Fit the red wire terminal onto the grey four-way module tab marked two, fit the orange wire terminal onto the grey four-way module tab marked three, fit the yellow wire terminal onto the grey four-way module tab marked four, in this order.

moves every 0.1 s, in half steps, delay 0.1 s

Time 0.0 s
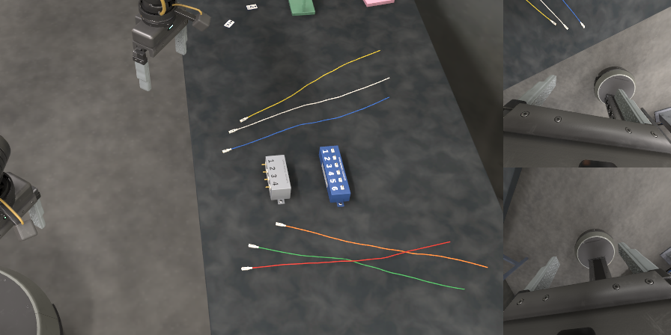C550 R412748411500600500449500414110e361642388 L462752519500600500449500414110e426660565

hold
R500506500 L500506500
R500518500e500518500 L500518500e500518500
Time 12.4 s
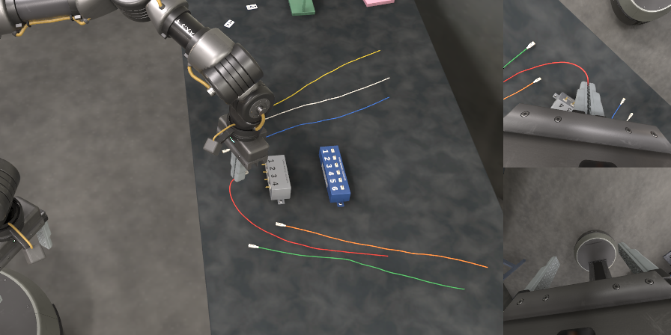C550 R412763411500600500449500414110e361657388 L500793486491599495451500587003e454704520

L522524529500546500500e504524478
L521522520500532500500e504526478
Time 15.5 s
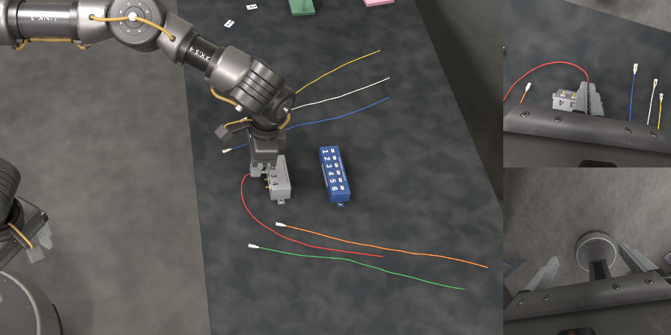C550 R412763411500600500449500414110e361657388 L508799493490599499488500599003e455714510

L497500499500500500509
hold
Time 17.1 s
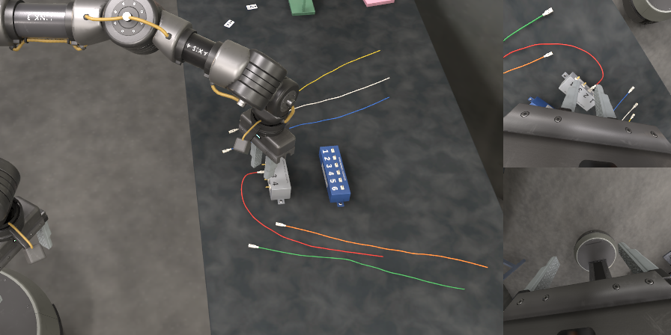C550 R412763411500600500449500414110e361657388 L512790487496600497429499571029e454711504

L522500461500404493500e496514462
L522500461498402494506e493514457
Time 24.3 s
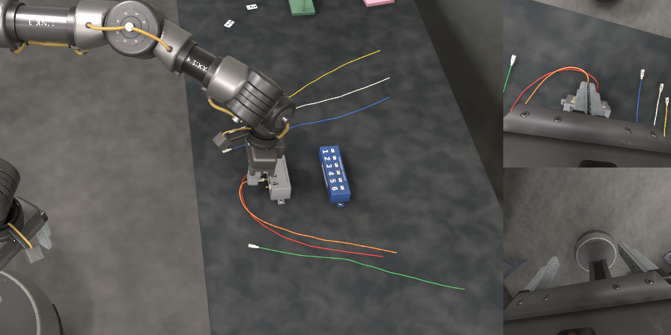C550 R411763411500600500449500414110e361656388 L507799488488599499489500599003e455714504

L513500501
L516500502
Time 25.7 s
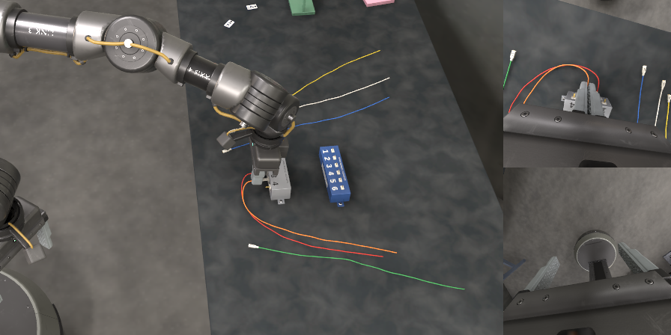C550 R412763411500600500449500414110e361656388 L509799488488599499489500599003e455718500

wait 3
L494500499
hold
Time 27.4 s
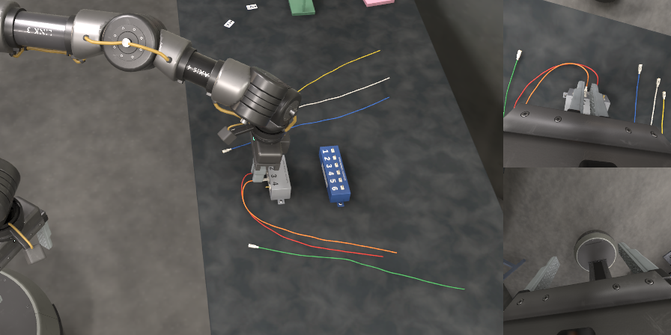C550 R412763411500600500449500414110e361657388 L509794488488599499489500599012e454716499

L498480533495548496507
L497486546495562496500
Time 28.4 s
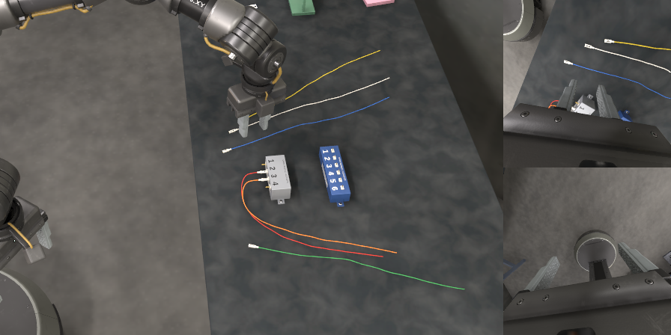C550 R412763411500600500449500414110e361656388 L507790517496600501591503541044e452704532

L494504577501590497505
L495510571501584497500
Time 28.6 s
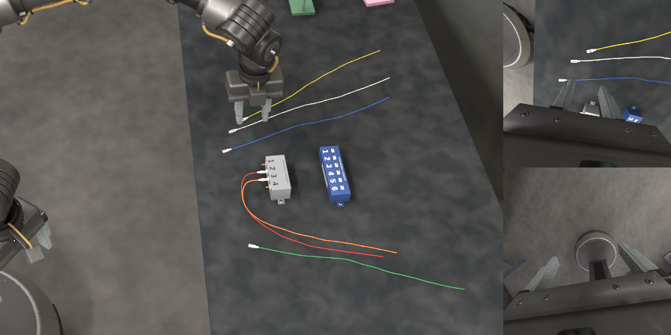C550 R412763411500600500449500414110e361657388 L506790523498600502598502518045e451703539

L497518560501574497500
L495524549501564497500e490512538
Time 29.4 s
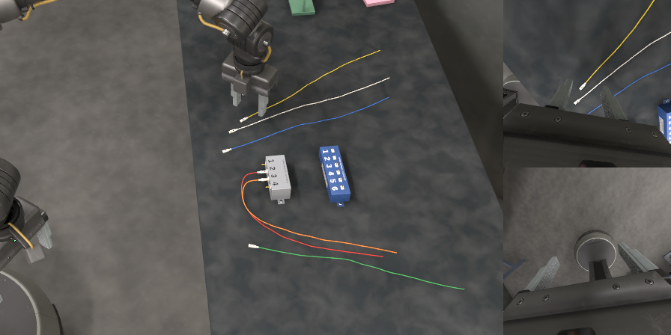C550 R412763411500600500449500414110e361657388 L505798539502600503588500452053e448707551

hold
L500500500
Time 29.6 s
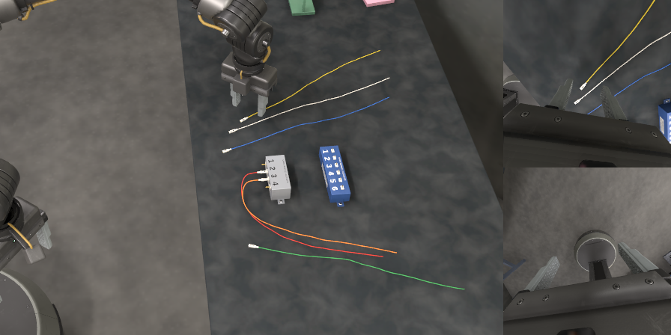C550 R411763411500600500449500414110e361657388 L505798539502600503588500452053e448707551

hold
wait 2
L500512500500504500476
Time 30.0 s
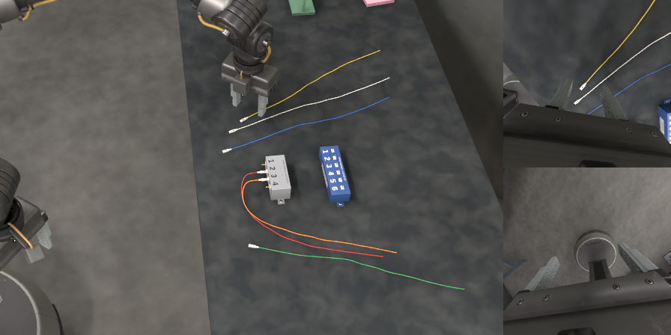C550 R412763411500600500449500414110e361657388 L505798539502600503588500452053e448708551

L500526500499506498472
L500534500
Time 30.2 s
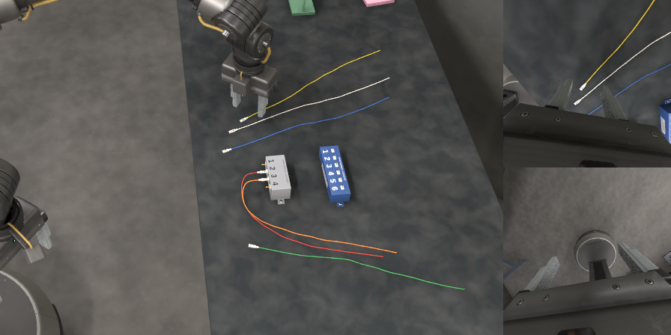C550 R411763411500600500449500414110e361657388 L505800539502600503587500451053e448708551

L500528500
L500520500
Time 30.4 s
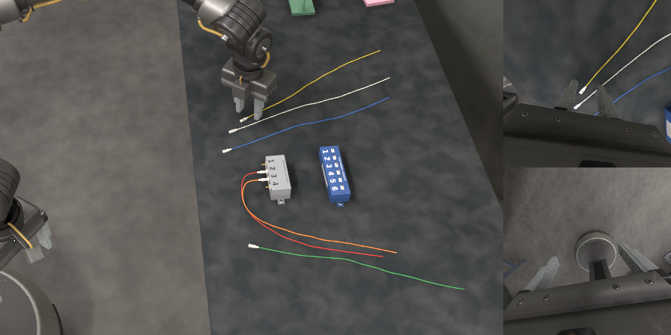C550 R412763411500600500449500414110e361657388 L505803539502600503587500450029e448710551

L500512500
L500506500
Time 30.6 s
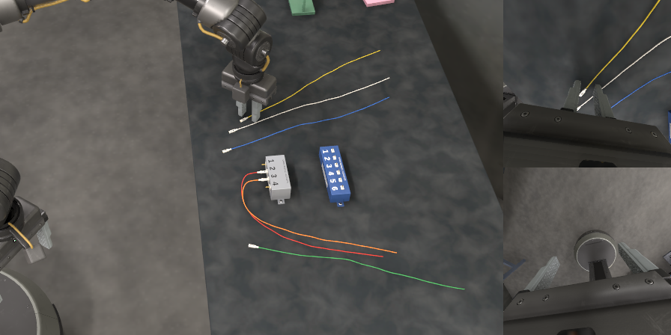C550 R412763411500600500449500414110e361657388 L505805539502600503587499450025e448711551

hold
hold
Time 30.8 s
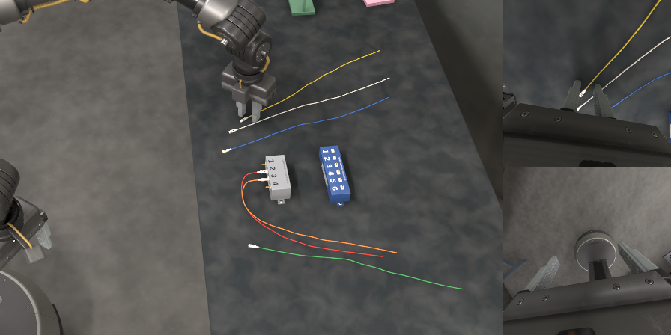C550 R411763411500600500449500414110e361657388 L505805539502600503587499450025e448711551

L500504500501500502476
hold
hold
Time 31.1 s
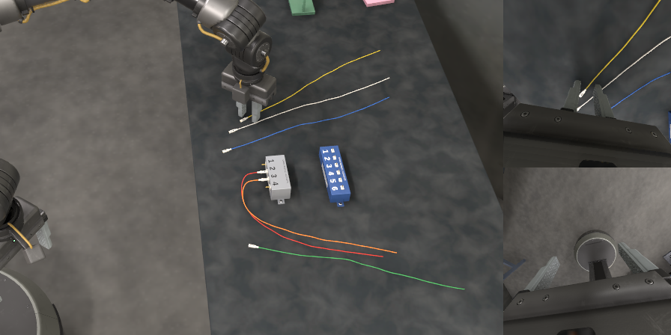C550 R411763411500600500449500414110e361657388 L505805539502600503587499450024e448711551

hold
hold
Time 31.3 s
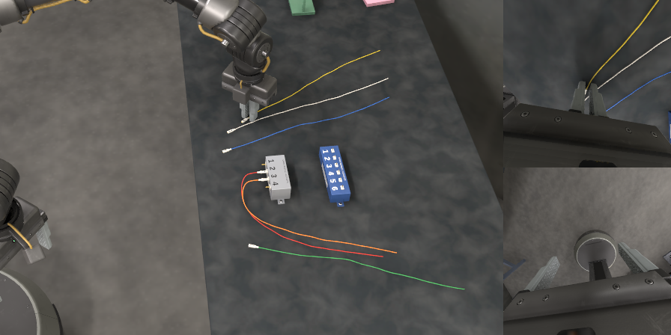C550 R411763411500600500449500414110e361657388 L505805538502600503587499450003e448711551

hold
hold
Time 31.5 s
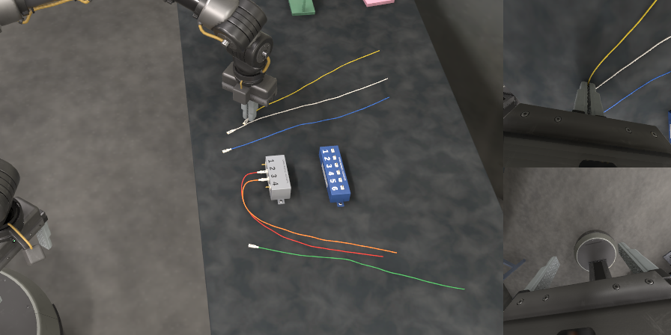C550 R411763411500600500449500414110e361657388 L506805538502600503587499450003e448711550

hold
L496492498500494500500
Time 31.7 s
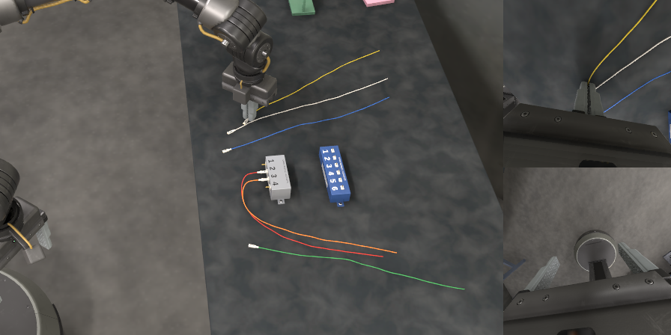C550 R411763411500600500449500414110e361657388 L505805538502600503587499450003e448711550

L492478491500488500500
L488464479500476500500
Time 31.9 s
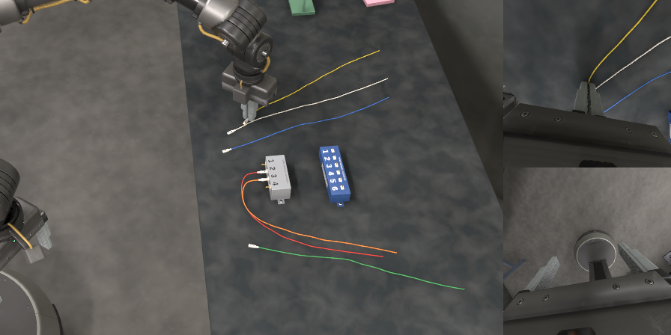C550 R411763411500600500449500414110e361657388 L505805538502600503587499451003e448711551

L485454464500462500500
L482452449499446503500
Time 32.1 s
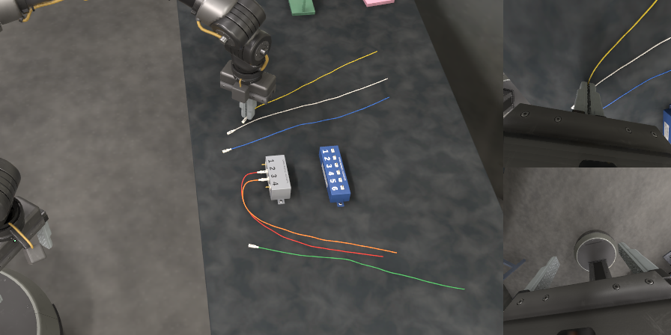C550 R412763411500600500449500414110e361657388 L504802537502600503590499457003e448709552

L481454440499436503500
L480464431501428502500
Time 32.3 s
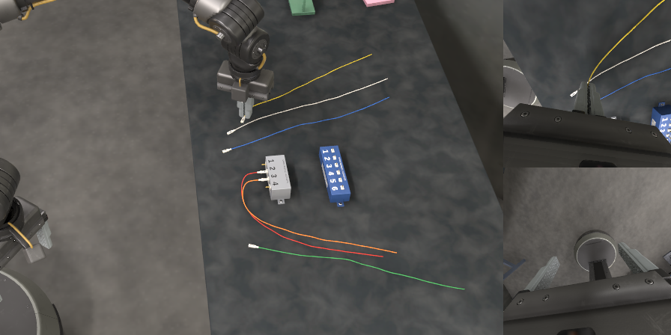C550 R411763411500600500449500414110e361657388 L503797532502600503596499473003e447707551

L483474425500422500500
L484482419500420500500
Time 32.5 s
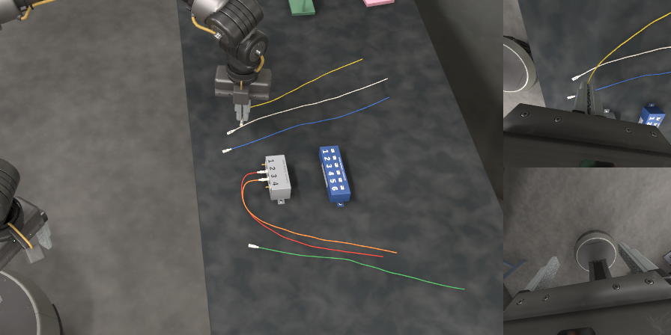C550 R412763411500600500449500414110e361657388 L501793526500600503600500496003e448706549

L487488417498418501500e513494455
L490492417500420500500e513488448
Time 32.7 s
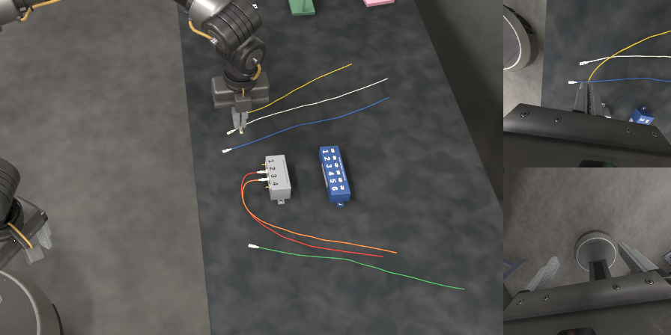C550 R411763411500600500449500414110e361657388 L500791518500600503597500523003e449706546

L493496418500418500500e514494445
L497498420500420500500e512496443
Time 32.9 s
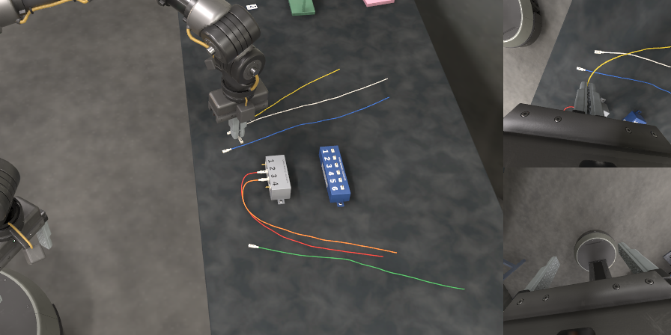C550 R412763411500600500449500414110e361657388 L499791510498600503587500548003e451705541

L498502426498420501500e512504443
L503506430498420501500e511508444
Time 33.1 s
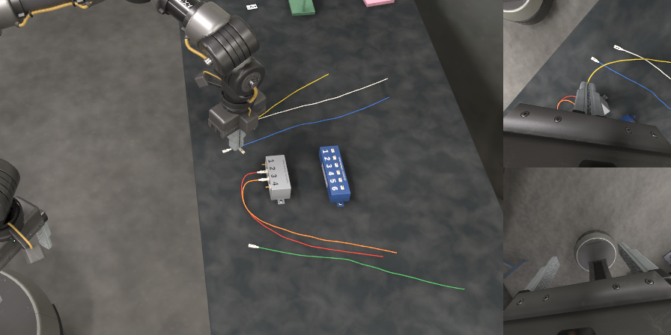C550 R411763411500600500449500414110e361656388 L498790502498600503571500570003e452705535

L508512434500420500500e508508444
L515518444500426500500e508514444
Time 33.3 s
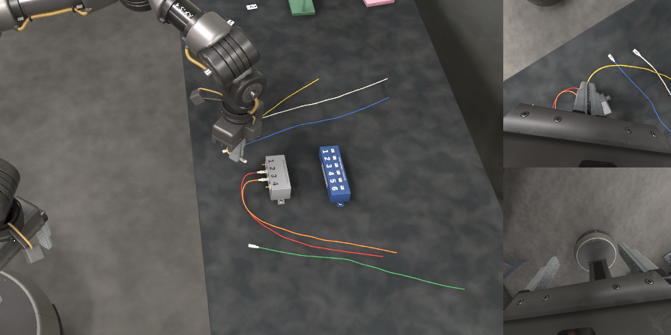C550 R411763411500600500449500414110e361657388 L498791497497600502556500583003e453705529

L519520453500432500500e507522447
L521524464500442500500e507528449
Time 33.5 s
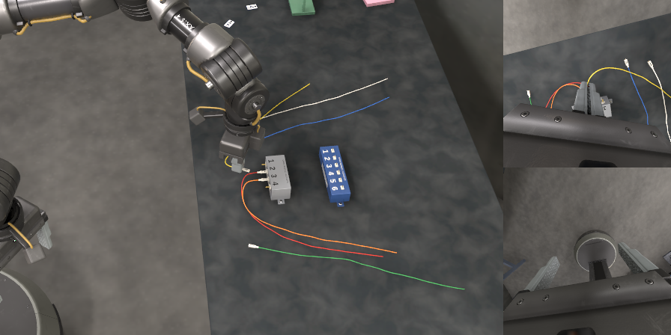C550 R412763411500600500449500414110e361657388 L500792489497600501526500597003e454706523

L524526472500454500500
L523524480499468498500
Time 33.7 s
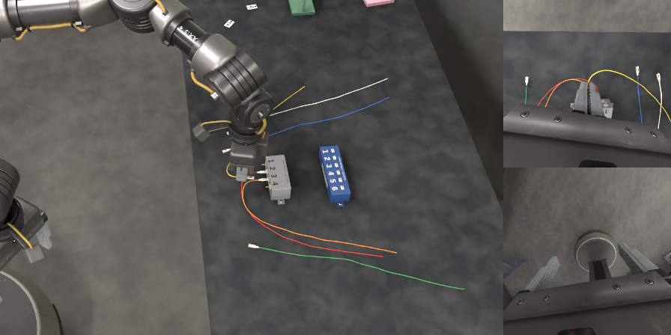C550 R411763411500600500449500414110e361657388 L502795486496600500505500600003e455709518

L518520488499480498500
L511512495
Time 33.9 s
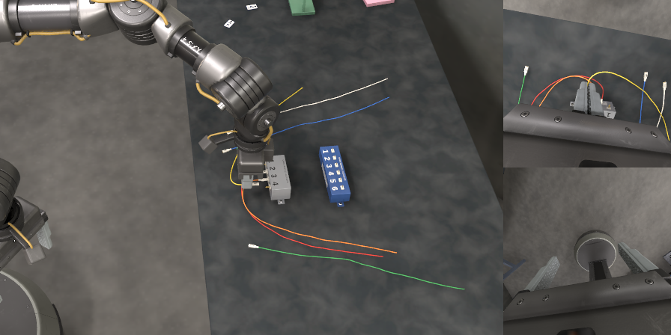C550 R412763411500600500449500414110e361656388 L504797484496600499495500600003e455712514

L504506499502496499500
hold
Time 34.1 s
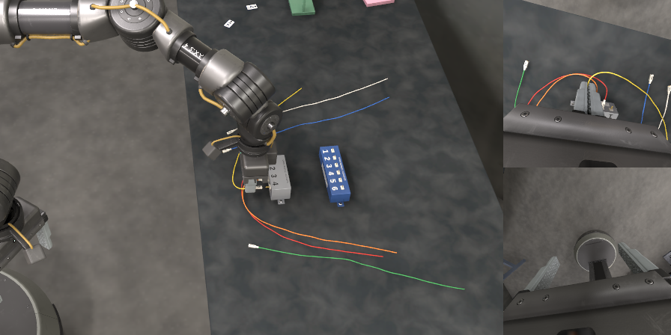C550 R412763411500600500449500414110e361656388 L506799483497600499489501599003e455713512

L502500499
hold
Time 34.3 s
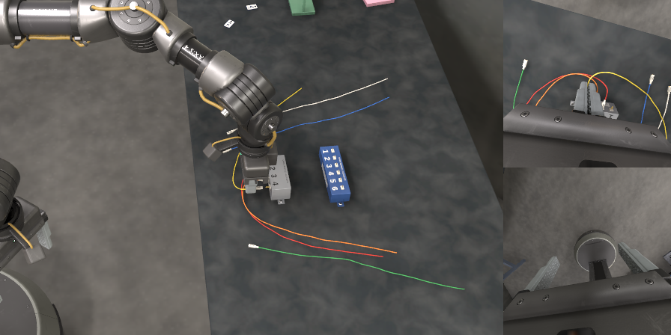C550 R412763411500600500449500414110e361656388 L506799483497600500488500599003e455714511

hold
hold
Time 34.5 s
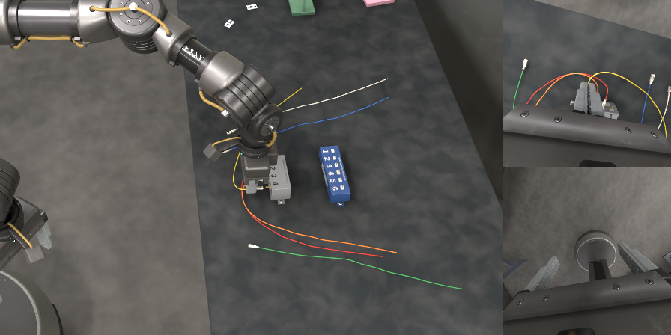C550 R411763411500600500449500414110e361656388 L506799483497600500488500599003e455714511

L503498501500496500500
L506498501500492500500
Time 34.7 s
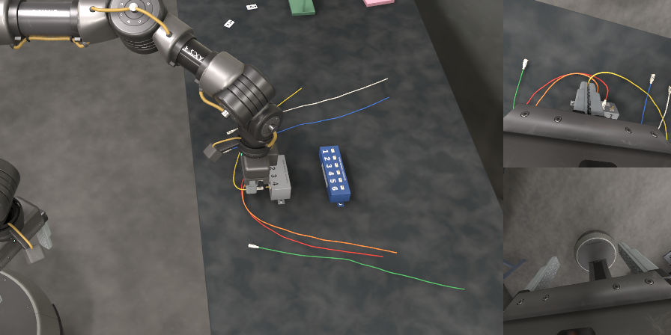C550 R412763411500600500449500414110e361656388 L506799483497600500489500599003e455714511

L508500502
L508500502
